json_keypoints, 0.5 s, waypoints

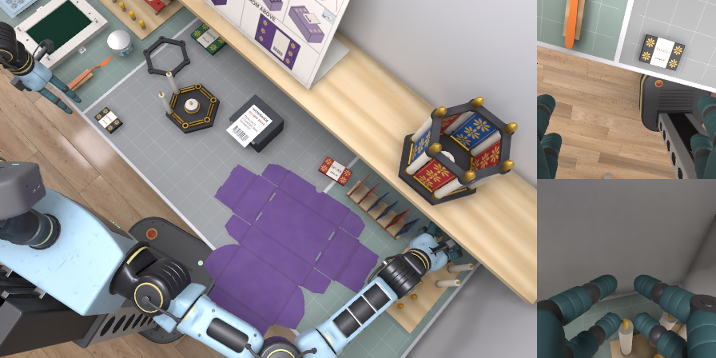R 502 -740 165, 77 -40 -50, -46 -89 0, 13, tips 19 -15 130, 19 14 130, -19 14 130, -19 -13 130. L 326 322 190, 0 0 -100, 0 -100 0, 112, tips 19 66 131, 19 -66 131, -19 -66 131, -19 66 131. Base. Camera 162 -431 1154, 24 14 -96, 50 -87 0
{"right": {"points": [409.6, -692.5, 225.0, 509.1, -726.0, 164.7, 494.1, -755.0, 164.8], "thumb": [18.8, -15.0, 129.9], "index": [18.6, 13.9, 129.7], "middle": [-18.6, 14.4, 129.9], "ring": [-18.6, -13.1, 130.0]}, "left": {"points": [326.1, 321.5, 309.9, 325.9, 255.7, 189.9, 325.8, 387.4, 189.9], "thumb": [18.6, 66.1, 131.1], "index": [18.6, -66.1, 131.0], "middle": [-18.6, -66.1, 131.0], "ring": [-18.6, 66.1, 131.0]}, "base": [0.0, 0.0, 0.000]}

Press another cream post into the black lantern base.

{"right": {"points": [414.4, -694.5, 210.3, 514.6, -726.8, 150.0, 498.2, -758.3, 150.1], "thumb": [18.8, -16.3, 130.8], "index": [18.6, 15.8, 130.5], "middle": [-18.6, 16.2, 130.4], "ring": [-18.6, -16.1, 130.8]}, "left": {"points": [326.0, 321.4, 309.9, 326.0, 255.6, 189.9, 325.9, 387.3, 189.9]}, "base": [-0.1, 0.1, 0.000]}
